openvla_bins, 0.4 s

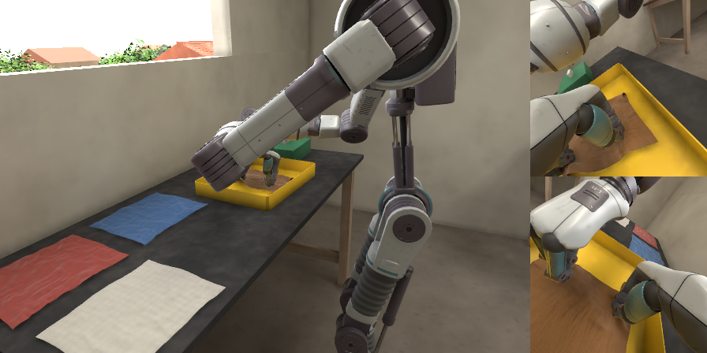R -98 -6 1570, 4 94 34, -53 31 -79, 0, tips 21 51 153, 30 62 155, 6 62 155. L 22 21 1485, 3 94 34, -54 30 -79, 0, tips 19 -52 153, 26 -63 155, 6 -58 153. Base. Camera 565, -3 -94 -35

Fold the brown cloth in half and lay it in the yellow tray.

130 110 125 128 128 128 0 128 128 128 128 128 128 128 128 128 129 110 125 128 128 128 0 127 138 132 128 121 131 128 124 130 128 128 128
